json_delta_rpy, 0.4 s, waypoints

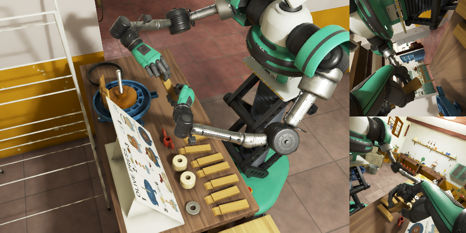R 481 -89 256, -30 28 -91, -18 92 34, 24, tips 15 27 125, 23 66 126, 6 66 126, -10 41 66, -21 39 59. L 453 -58 180, 16 -93 -33, 95 24 -19, 24, tips 16 -26 124, 23 -66 125, 6 -65 125, -11 -43 56, -22 -42 51. Base. Camera 877 710 1018, -33 -59 -74, -88 47 2

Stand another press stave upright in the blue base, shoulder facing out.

{"right": {"position": {"x": -6.3, "y": 6.2, "z": -20.9}, "rotation": {"roll": 0.0, "pitch": -0.1, "yaw": -0.1}, "grip": 0.11, "thumb": {"thumb_x": 0.0, "thumb_y": 6.0, "thumb_z": 0.0}, "index": {"index_x": 0.0, "index_y": -7.9, "index_z": 0.1}, "middle": {"middle_x": 0.0, "middle_y": -6.0, "middle_z": 0.0}, "little": {"little_x": 0.3, "little_y": 0.0, "little_z": 0.2}}, "left": {"position": {"x": -0.2, "y": 0.0, "z": 0.2}, "rotation": {"roll": 0.3, "pitch": 0.5, "yaw": 0.6}, "grip": 0.10, "thumb": {"thumb_x": 0.9, "thumb_y": -8.1, "thumb_z": -1.9}, "index": {"index_x": -0.6, "index_y": 4.6, "index_z": -1.2}, "middle": {"middle_x": -0.5, "middle_y": 3.0, "middle_z": -2.0}, "ring": {"ring_x": 0.7, "ring_y": 0.7, "ring_z": 0.5}, "little": {"little_x": 0.4, "little_y": 0.0, "little_z": 0.1}}, "base": {"forward": -0.1, "left": -0.3, "turn_left": 0.0}}
